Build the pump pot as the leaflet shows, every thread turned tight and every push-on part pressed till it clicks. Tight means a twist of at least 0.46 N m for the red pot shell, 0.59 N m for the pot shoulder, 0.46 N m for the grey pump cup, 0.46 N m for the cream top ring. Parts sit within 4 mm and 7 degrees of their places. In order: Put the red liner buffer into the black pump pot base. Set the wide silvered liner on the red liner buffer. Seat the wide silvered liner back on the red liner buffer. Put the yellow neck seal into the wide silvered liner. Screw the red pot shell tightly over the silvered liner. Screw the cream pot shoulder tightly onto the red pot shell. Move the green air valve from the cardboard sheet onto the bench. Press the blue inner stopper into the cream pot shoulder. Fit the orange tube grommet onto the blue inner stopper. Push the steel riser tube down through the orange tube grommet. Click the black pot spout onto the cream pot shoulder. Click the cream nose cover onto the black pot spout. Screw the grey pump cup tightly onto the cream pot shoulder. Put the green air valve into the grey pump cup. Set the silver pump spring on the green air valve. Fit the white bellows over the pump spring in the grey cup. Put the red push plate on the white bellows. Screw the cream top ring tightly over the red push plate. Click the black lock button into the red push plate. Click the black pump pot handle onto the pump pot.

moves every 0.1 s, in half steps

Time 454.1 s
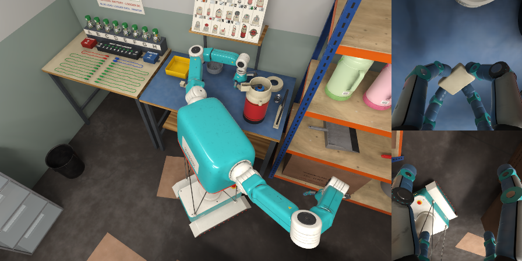C555 R625800349500600501427500432126t500428624i572500623m500573623r427500623e573719307 L549793542500600501568500427037t500524622i519500622m500474622r482500622e479748569

L499504504 B498503549
B498504536
B499506518
hold
R498500502 L498502500
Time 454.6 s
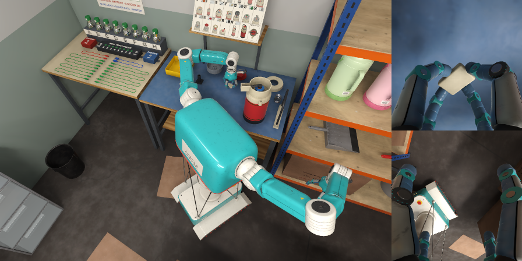C555 R633800362500600500434500425126t500428624i572500623m500573623r427500623e585719314 L536793546500600500575500434037t500524622i519500622m500474622r482500622e463748565

hold
R498500502
hold
hold
hold
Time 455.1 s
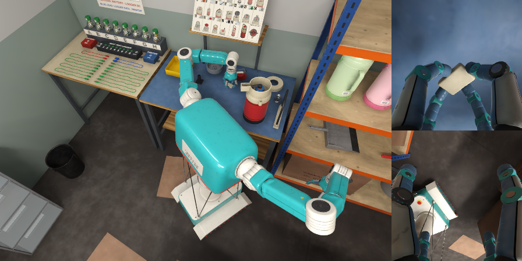C555 R633800362500600500435500424126t500428624i572500623m500573623r427500623e586718315 L536793546500600500576500434037t500524622i519500622m500474622r482500622e464748565

L497476493500514500500 B500500500
L497448483500530500500
L497424473500550500500
R498500502 L492408464498568500500
L491400462498580500500e544452494
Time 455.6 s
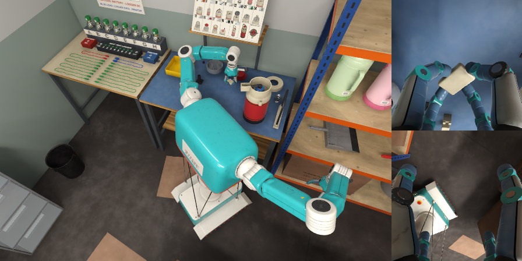C555 R633800362500600500435500424126t500428624i572500623m500573623r427500623e586718315 L536777540500600501548500412037t500524622i519500622m500474622r482500622e467743565

L489402461498588500500e539436489
L483406460498590500500e533430484
L479410462498590502500e530430481
L481416458498590502500e534434480
L487420449498592500500e541434477
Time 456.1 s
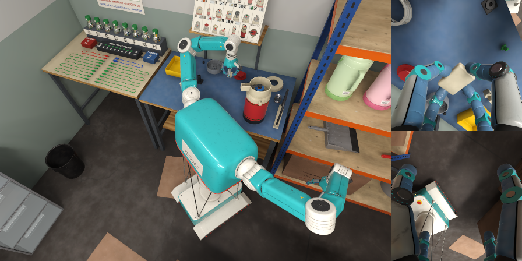C555 R633800362500600500435500424126t500428624i572500623m500573623r427500623e585718315 L532751529500600500466500406037t500524622i519500622m500474622r482500622e468726561

L501424437498592500500e562432471
L521428429498588500500e580426462
L543434422498584500500e593420450
L553440420498578500500e599422439
L558454425498572500500e595432434
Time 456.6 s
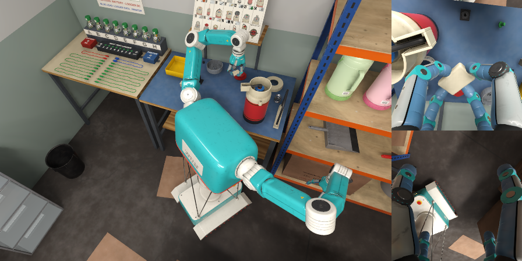C555 R633800362500600500435500424126t500428624i572500623m500573623r427500623e586718315 L539731508500600500408500460037t500524622i519500622m500474622r482500622e483708551

L557470433498566498500e587446435
L541490453498554498500e567462447
L523506472500540500500e549480464
L508508489500520500500
L500506500498506498500t500473485i464499472r536499472
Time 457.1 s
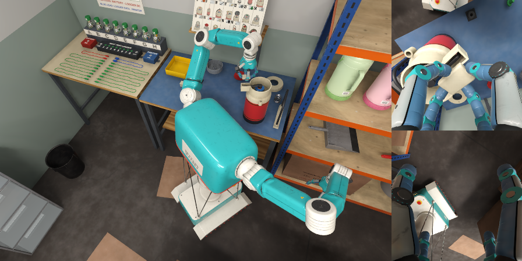C555 R633800362500600500435500424126t500428624i572500623m500573623r427500623e586718315 L549728496499600501400499503037t500524622i519500622m500474622r482500622e495702543

hold
hold
hold
L498502502
L498504502
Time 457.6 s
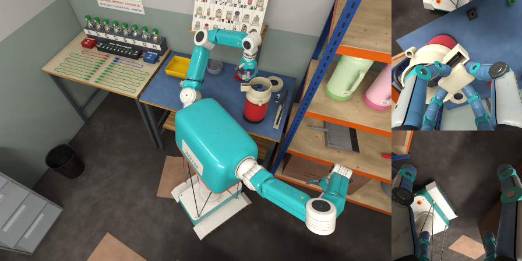C555 R633800362500600500435500424126t500428624i572500623m500573623r427500623e586718315 L549729496500600500400500503037t500525622i519500622m500474622r482500622e494702544

L498508502
L498510502
L498512502
L496512501500500500500
L496512501
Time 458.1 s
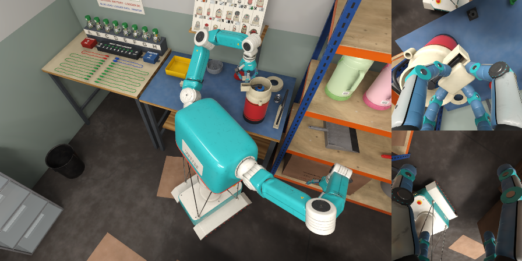C555 R633800362500600500435500424126t500428624i572500623m500573623r427500623e586718315 L549731496500600500400500503037t500525622i519500622m500474622r482500622e494703544

L498512502
L498512502
L498512502
L496512501
L496512499
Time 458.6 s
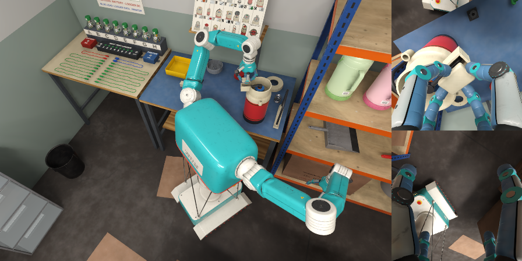C555 R633800362500600500435500424126t500428624i572500623m500573623r427500623e586718315 L549734496500600500400500503037t500525622i519500622m500474622r482500622e494704545

L498510500
L498510502
L498512502
L496512501
L496512501
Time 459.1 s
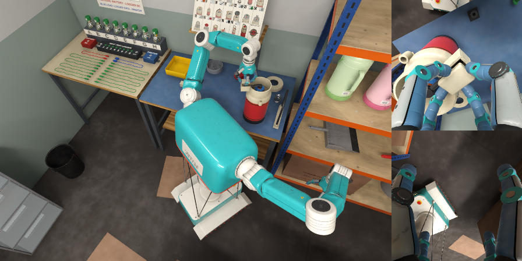C555 R633800362500600500435500424126t500428624i572500623m500573623r427500623e586718315 L549736496500600500400500503037t500525622i519500622m500474622r482500622e495705546

L498512502
L498512502
L498512502
L498510502
L497508504
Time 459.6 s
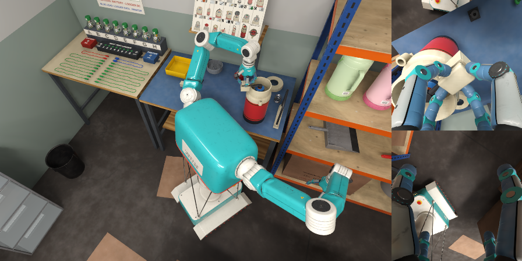C555 R633800362500600500435500424126t500428624i572500623m500573623r427500623e586718315 L549739496500600500400500503037t500525622i519500622m500474622r482500622e495706546

L495508503
L496510501
L498510502
L498508502
L496510501
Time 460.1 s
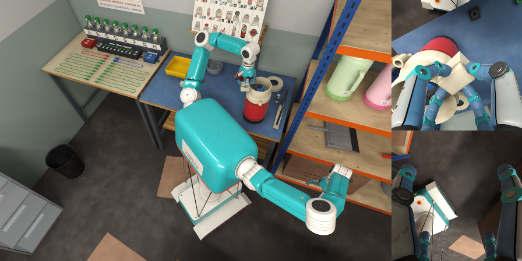C555 R633800362500600500435500424126t500428624i572500623m500573623r427500623e586718315 L549741496500600500400500503037t500524622i519500622m500474622r482500622e495707547

L496508499
L496512499
L496514501
L496516501500500502500t500473486i464499472m501538476r536499472
L498520502i464499472m501538476r536499472e523492484
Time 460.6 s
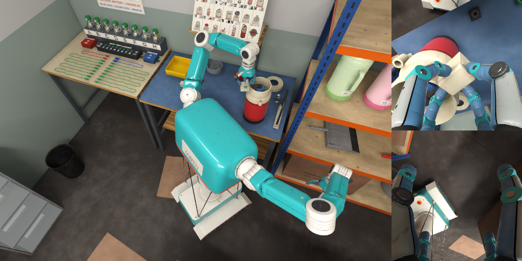C555 R633800362500600500435500424126t500428624i572500623m500573623r427500623e586718315 L549741496501600500400501503037t500524622i518500622m500474622r482500622e494707547

L498522502i464499472m501538476r536499472
L496500501500500500500t500472484i464500473r535500473
hold
hold
hold
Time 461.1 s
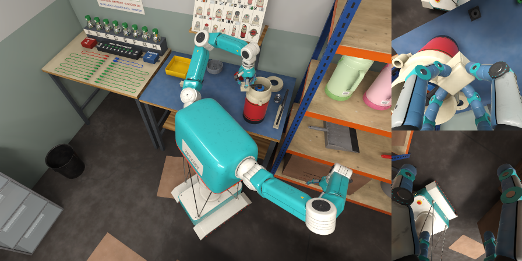C555 R633800362500600500435500424126t500428624i572500623m500573623r427500623e586718315 L549741496501600500400501503037t500524622i519500622m500474622r482500622e494706547

hold
hold
L496502501500502502500t500484493i477500488m500523490r522500488
Lt500498499i497500499m500503499r503500499
Lt500501500i501500500m500499500r499500500
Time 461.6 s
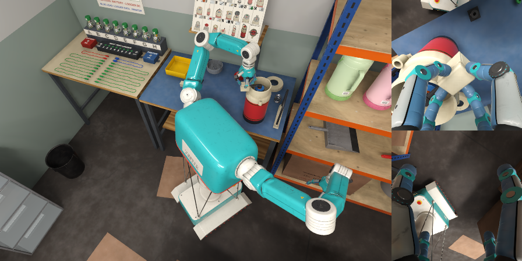C555 R633800362500600500435500424126t500428624i572500623m500573623r427500623e586718315 L549741496500600500400500503039t500525622i519500623m500473622r481500623e494706547

Lt500502500i502500500m500498500r498500500
Lt500503500i503500500m500498500r497500500
Lt500507500i510500500m500494500r490500500
Li512500500m500493500r487500500
L498502502t500503500r490500500
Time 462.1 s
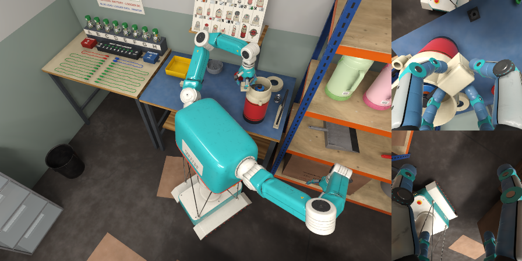C555 R633800362500600500435500424126t500428624i572500623m500573623r427500623e586718315 L549742496500600500400500504052t500532623i528500623m500467623r472500623e494706547

Lt500501500m500499500
Li502500500m500502500
hold
hold
Lt500503501i503500501m500498501r497500501
Lt500521503i521500503m500480503r480500503
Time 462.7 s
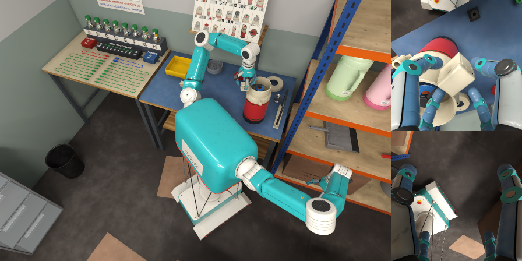C555 R633800362500600500435500424126t500428624i572500623m500573623r427500623e586718315 L549742496500600500400500504056t500535623i535500624m500465623r465500623e494706547

Lt500548496i548500496m500453496r452500496
Lt500558483i560500482m500440482r440500482
Lt500550473i551500474m500449474r449500474
Li531500477m500469477r469500477
hold
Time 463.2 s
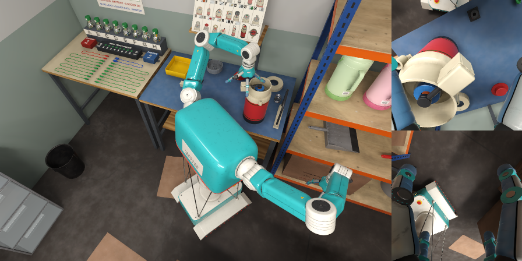C555 R633800362500600500435500424126t500428624i572500623m500573623r427500623e586718315 L549742496500600500400500504126t500603601i601500604m500398603r398500603e494706547

hold
hold
L498482502500496500500t500495504i491500508m500508507r509500508
L497464504500490500500t500488509i491500508m500513510r511500509
L492470511500474500500t500490508i493500506m500510509r508500507
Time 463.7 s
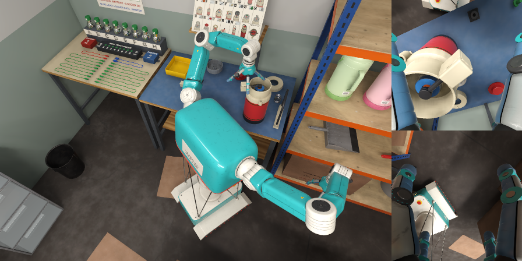C555 R633800362500600500435500424126t500428624i572500623m500573623r427500623e586718315 L549737496500600500400500498126t500591613i594500611m500405610r405500610e494705546

L482486523500456500500t500498499m500508505r506500504
L465498546500434500500t500505494i501500498m500510507r509500506
L449504570500418500500t500502496i507500493m500510506r510500506
L435510588500410500500t500494503i514500486m500509506r509500505e426504517
L429518597502406500500t500488509i514500486m500507504r508500505e418510517
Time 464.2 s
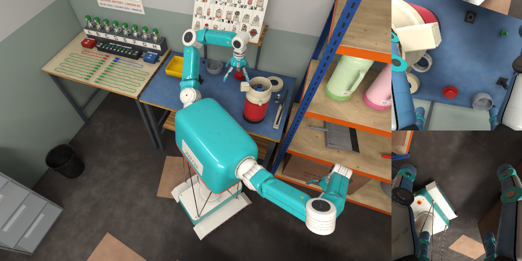C555 R633800362500600500435500424126t500428624i572500623m500573623r427500623e586718315 L537737513500600500426500433126t500589612i597500608m500418617r417500617e478706551

L429524601502404500500t500488508m500505503e418520516
L430528603502404500500t500489507m500505503e423526510
L433530598500404502500t500496503m500505503r505500503e432528506
L439532590500404502500t500498502r505500503e442528504
L446538582502404500500t500499501e453524500
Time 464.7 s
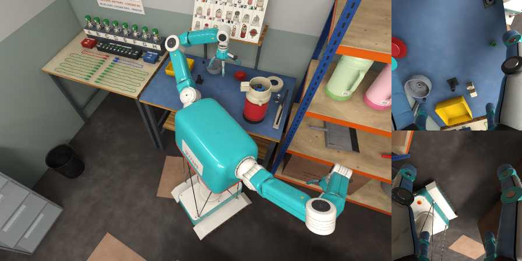C555 R633800362500600501435500424126t500428624i572500623m500573623r427500623e586718315 L520745539500600499508499400126t500577621i603500601m500424621r424500621e452717554

L456542573502404500500t500500499i500500501m500502501
L467544561502406502500t500491503i491500509m500515505r515500505
L475548550502406502500t500498501i498500502m500501500r501500500
L482552541502404500500i491500507m500498499r498500499
L487556536502402500500i489500508
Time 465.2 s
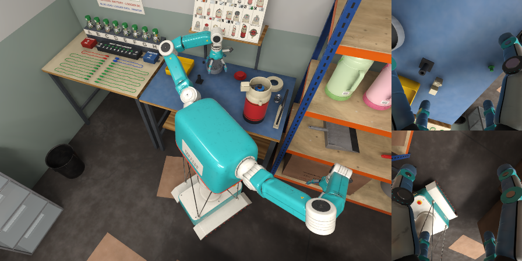C555 R633800362500600501435500424126t500428624i572500623m500573623r427500623e586718315 L513757554500600500584500445126t500574622i596500608m500428623r428500623e441724554

L492560531502404500500i488500509m500496499
L495564528500404500500i488500508
L495566528500404500500i491500506
L497570528502404502500i492500505
L497574526502404502500i494500504
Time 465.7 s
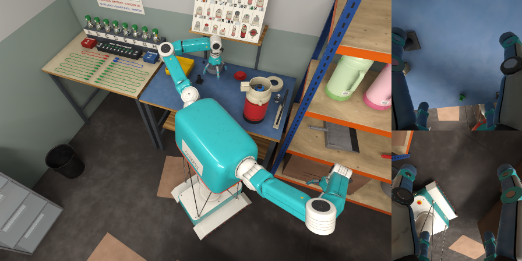C555 R633800362500600500435500424126t500428624i572500623m500573623r427500623e586718315 L512775561499600500595501532126t500575622i581500618m500425622r426500622e438728554

L498578524500404500500i494500504
L496580522500406500500i496500502m500504501r503500501
L497578518502414500500i496500502m500501500r499500500
L498568512502432500500
L499554508500452500500m500498499
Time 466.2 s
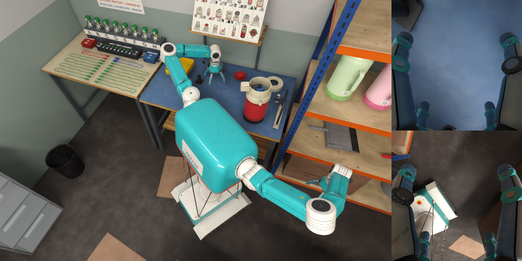C555 R633800362500600500435500424126t500428624i572500623m500573623r427500623e586718315 L512795566499600500546500589126t500575622i575500622m500427622r425500622e439730555

L497532504500476500500
hold
hold
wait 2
L500502502
hold
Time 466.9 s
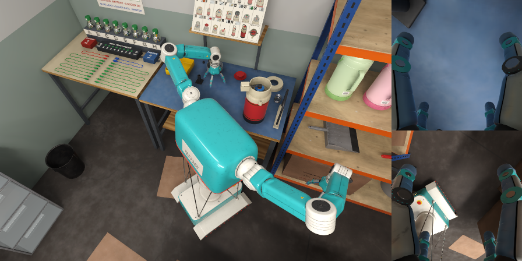C555 R633800362500600500435500424126t500428624i572500623m500573623r427500623e586718315 L512797566500600500541500591126t500575622i575500622m500426622r425500622e440730556

Le505506505
hold
hold
Le505504505
hold
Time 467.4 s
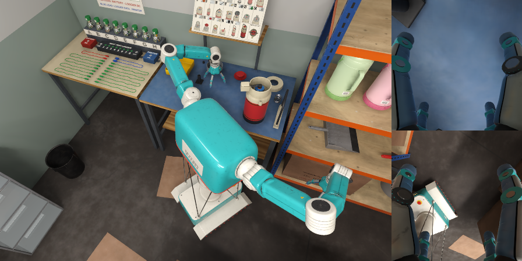C555 R633800362500600501435500424126t500428624i572500623m500573623r427500623e585718315 L512797566500600500541500591126t500575622i575500622m500426622r425500622e440732556

L497504504
hold
hold
L497502506
L499502528
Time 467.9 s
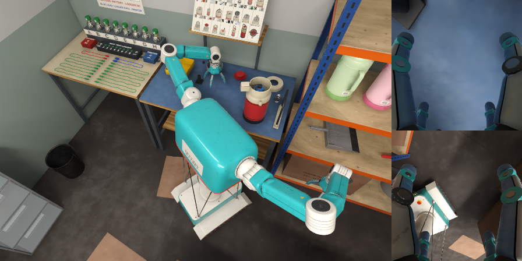C555 R633800362500600500435500424126t500428624i572500623m500573623r427500623e586718315 L512797567500600500541500591126t500575622i575500622m500426622r425500622e440732556

L501504553
L504504568
L503504572
L503502574
L502502576
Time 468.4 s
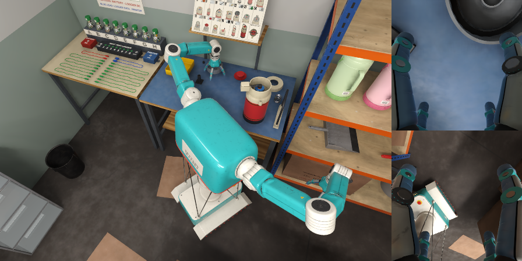C555 R633800362500600501435500424126t500428624i572500623m500573623r427500623e586718315 L513797586500600499541501591126t500575622i575500622m500426622r425500622e445734559

L504504576
L504504576
L502502576
L503502574
L502502567
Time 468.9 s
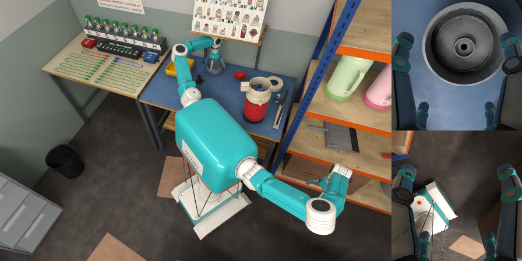C555 R633800362500600501435500424126t500428624i572500623m500573623r427500623e585718315 L514797605500600499541501591126t500575622i575500622m500426622r425500622e455739563

L502504555
L500502533
L500502512
L499502504502500498500
hold
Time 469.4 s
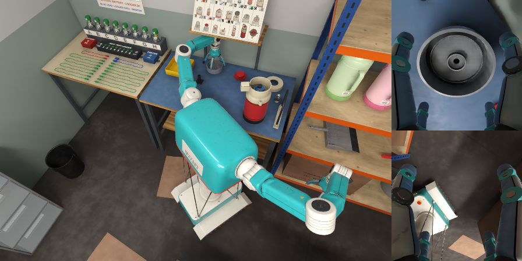C555 R633800362500600500435500424126t500428624i572500623m500573623r427500623e585718315 L515797611500600500541500591126t500575622i575500622m500426622r425500622e460741564

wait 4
L499502504
hold
hold
hold
L497518504
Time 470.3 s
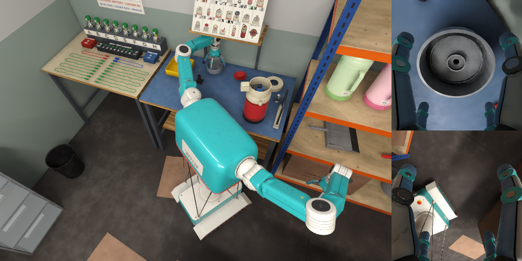C555 R633800362500600500435500424126t500428624i572500623m500573623r427500623e586718315 L515797611500600500541500591126t500575622i575500622m500426622r425500622e460741564

L497532504t500497501i497500501m500503501r503500501
L495538503t500494502i493500502m500506502r510500503
L495534503t500498501i497500501m500501501r503500501
L498522502m500500501
L500510502m500499500
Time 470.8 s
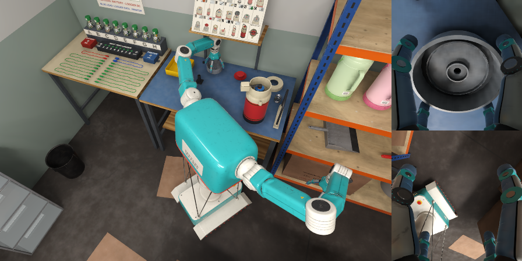C555 R633800362500600500435500424126t500428624i572500623m500573623r427500623e586718315 L514805611500600500541500591126t500572623i571500623m500428623r430500624e460743564

Li501500500
Lt500496500i496500500m500504500r503500500
Lt500495500i495500500m500505500r504500500
Lt500495500i495500500
Lt500496500i496500500m500504500r503500500
Lt500497500i496500500m500504500r503500500
Lt500498500i496500500m500504500r503500500
Lt500502500i499500500m500499500r499500500
Lt500489503i482500503m500517503r517500503
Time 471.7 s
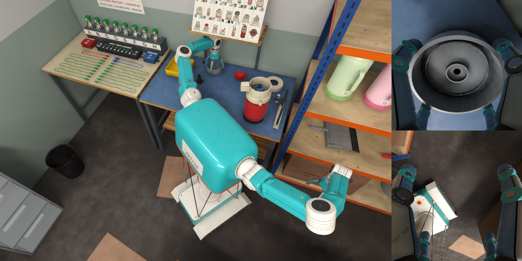C555 R633800362500600500435500424126t500428624i572500623m500573623r427500623e586718315 L514805611500600500541500591118t500566623i564500623m500435623r434500624e460743564

Lt500476502i464500500m500536500r536500501
Lt500466500i450500495m500550495r551500496
hold
Li451500494
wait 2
L497492491
L496484475
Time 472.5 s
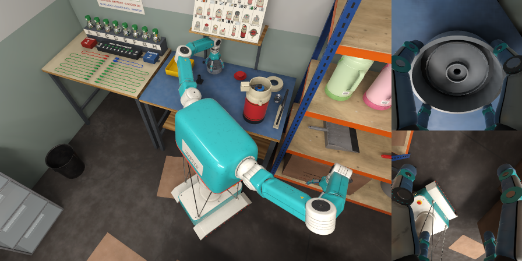C555 R633800362500600500435500424126t500428624i572500623m500573623r427500623e586718315 L514804610500600500541500591112t500563624i562500624m500437624r436500624e459743564

R498500502 L496488455
L495498438
L492502431
L493502430
L494502430498498500500
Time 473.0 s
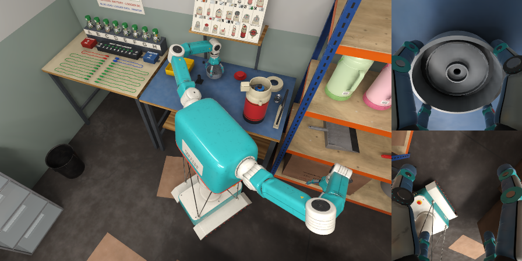C555 R633800362500600500435500424126t500428624i572500623m500573623r427500623e585718315 L513803594500600501541499591112t500563624i562500624m500437624r436500624e449738561

L494502430
L494500430498500500500
L494500430
L494502430
L494500430
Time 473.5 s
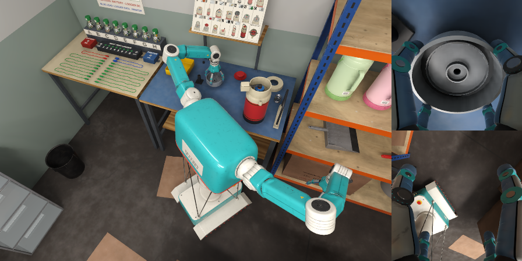C555 R633800362500600500435500424126t500428624i572500623m500573623r427500623e585718315 L512802574500600501540499592112t500563624i562500624m500437624r436500624e442734557

L497492436
L504478444498498500500
L514450444498496502500
L525426442498494502500
L533408441500492500500e537484511
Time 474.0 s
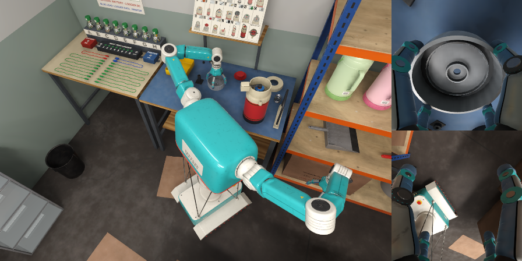C555 R633800362500600500435500424126t500428624i572500623m500573623r427500623e585718315 L515792557500600500537500593112t500563624i562500624m500437624r436500624e441732556

L535402443500490500500e550480513
L536398446500488500500
L540398448498488502500
L543398451498486502500
L545398453500484500500
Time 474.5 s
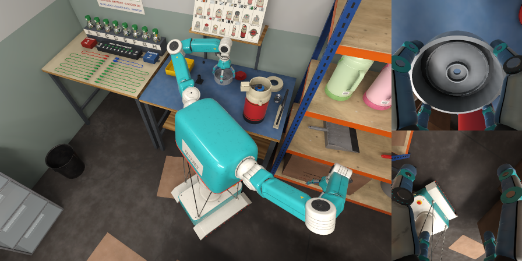C555 R633800362500600500435500424126t500428624i572500623m500573623r427500623e585718315 L526763542500600500526500596112t500563624i562500624m500437624r436500624e454727559

L549398454500484500500e604456499
L553400453500482500500e610446488
L560406450500476500500e612440476
L565414447500472500500e604422456
L570426440500468500500e598416441
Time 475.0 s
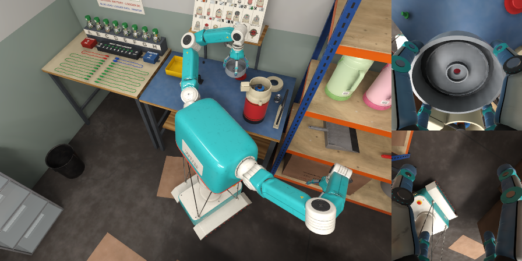C555 R633800362500600500435500424126t500428624i572500623m500573623r427500623e585718315 L541737528499600500506500600112t500563624i562500624m500437624r436500624e477713555

L574436430500464498500e596416428
L577454421500460498500e600428421
L579470415500456500500e601444417
L575488414500454500500e597458414
L568502419500454498500e579460411
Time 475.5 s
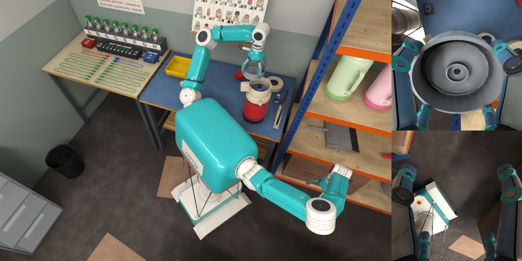C555 R633800362500600500435500424126t500428624i572500623m500573623r427500623e585718315 L563725505499600500468500595112t500563624i562500624m500437624r436500624e498698538

L548516440500458498500e558470427
L527522462500466498500
L511518486500482500500
L500508498500494500500
hold
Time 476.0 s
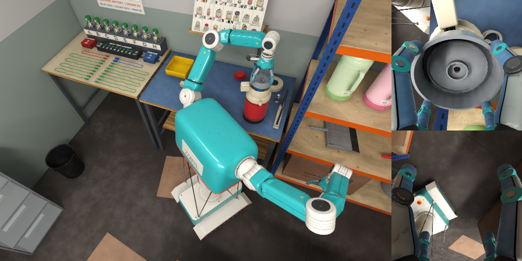C555 R633800362500600500435500424126t500428624i572500623m500573623r427500623e585718315 L571729495499600500446499584112t500563624i562500624m500437624r436500624e505694529

hold
Li452499494m501549494r549499495
Li452499494r549499495
Li451499494r549499495
L496500501i451499494r549499495
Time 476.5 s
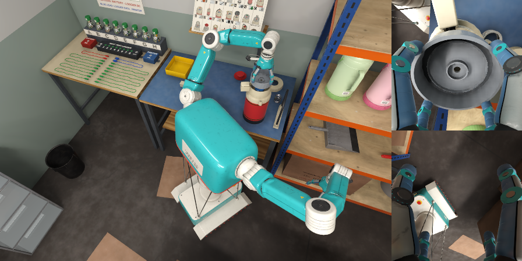C555 R633800362500600500435500424126t500428624i572500623m500573623r427500623e585718315 L570729496500600500446500584112t500563624i562500624m500437624r437500624e505694530

Li451499494r549499495
Li451499494r549498495
L496502501i452498494r549498495
Li452498494r549498495
L496504501i451498494r549498495
